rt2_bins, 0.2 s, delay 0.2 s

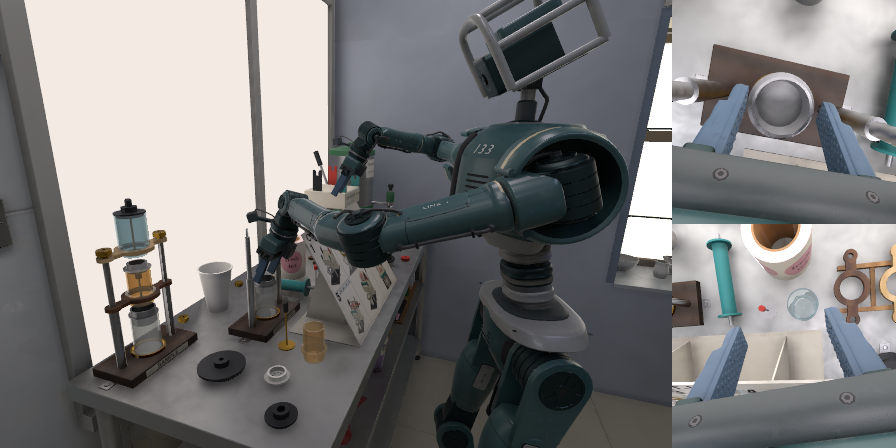R 443 -377 307, 48 -3 -88, -13 -99 -3, 66. L 604 -65 138, 41 -10 -91, -26 -97 -1, 58. Base. Camera 340 812 508, 9 -96 -26, -100 -9 0

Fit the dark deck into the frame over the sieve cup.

0 136 109 104 134 143 107 58 128 128 164 128 128 128 120 128 128 128
